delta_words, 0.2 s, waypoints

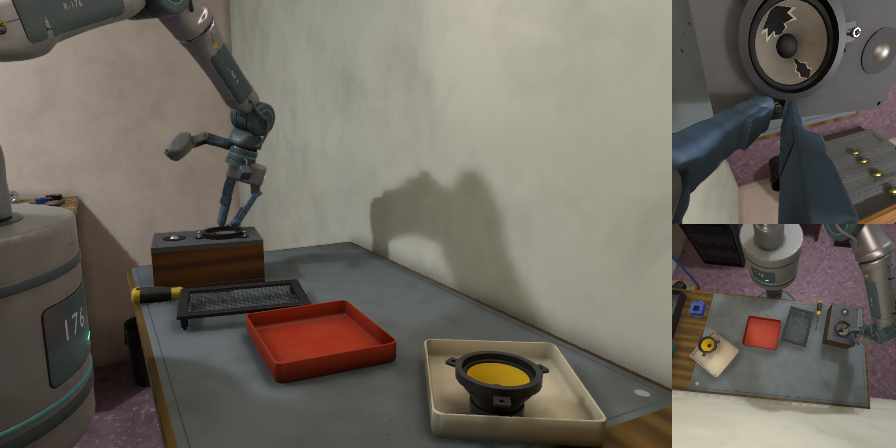R -260 227 1206, -30 95 -2, -95 -30 -4, 13. Base. Camera 1140, 0 19 98, 100 2 0

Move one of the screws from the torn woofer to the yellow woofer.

R left 1 down 3 tipaway 0 B499499500
